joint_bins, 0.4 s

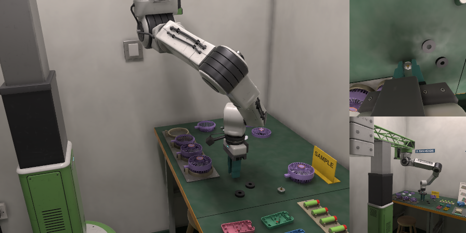R joints 79 85 -137 117 -122 53 -128, 554 -142 29, 0 0 -100, 0 -100 0, 23. Torso joints 530. Base. Camera 129 -1095 672, 20 90 -38, 97 -24 -4

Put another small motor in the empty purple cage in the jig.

121 124 143 168 116 163 167 49 127 128 128 128
